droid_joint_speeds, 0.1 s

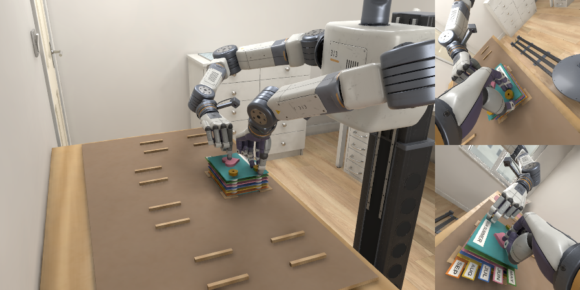R joints 73 51 -91 107 141 -33 -75, 461 -34 77, 0 51 -86, 0 86 51, 0, tips 21 44 81, 17 49 125, 6 43 75, -10 40 66, -22 39 60. L joints 106 40 -119 117 119 -37 -42, 410 52 74, 0 0 -100, 15 99 0, 29, tips 15 -25 124, 24 -69 125, 6 -69 125, -10 -40 66, -22 -39 59. Torso joints 671. Base. Camera 815 876 518, -31 -87 -39, -94 34 -2

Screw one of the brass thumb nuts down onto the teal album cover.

[0.01, -0.01, -0.01, 0.01, -0.01, 0.01, 0.02, 1.00, 0.000, 0.000, 0.000, 0.000, 0.000, 0.000, 0.000, 0.000, 0.000, 0.000, 0.000, 0.000, 0.000, 0.000, 0.000, 0.47, -0.11, -0.56, 0.31, -0.73, 0.67, 1.45, 0.70, 0.000, 0.000, 0.000, 0.000, 0.000, 0.000, 0.000, 0.000, 0.000, 0.000, 0.000, 0.000, 0.000, 0.000, 0.000, -0.001, 0.000, 0.000, 0.00]
